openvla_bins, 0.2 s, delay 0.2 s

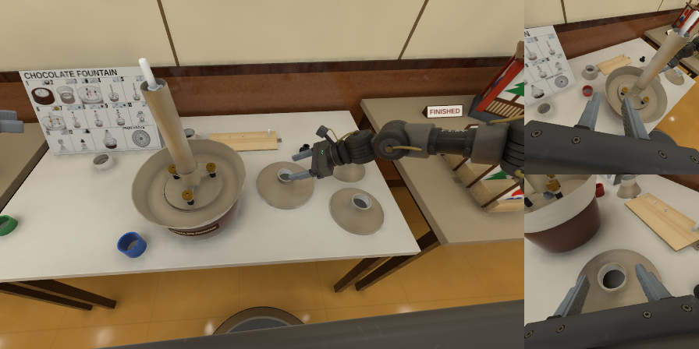R 105 -24 715, -78 24 57, 21 -77 61, 73. L -449 -95 394, 55 -12 83, 74 52 -42, 33. Base. Camera 639, 0 -62 -78

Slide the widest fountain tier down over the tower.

121 136 138 126 129 129 170 128 128 128 128 128 128 77 128 128 128
